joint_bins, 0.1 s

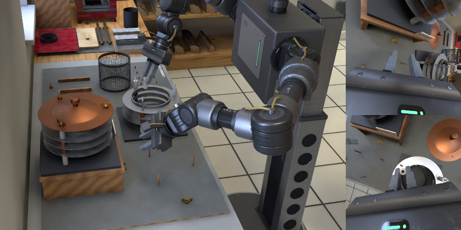R joints 117 14 -105 122 -63 -11 -12, 503 -29 230, 43 25 -87, 50 -86 0, 14. L joints 90 58 -100 119 -36 -12 -37, 555 225 138, 47 -52 -71, -14 -84 52, 30. Torso joints 722. Base. Camera 770 1452 1019, -21 -82 -53, -97 22 3

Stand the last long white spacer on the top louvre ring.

125 126 127 127 128 125 128 0 128 128 128 128 128 128 128 69 128 128 128 128
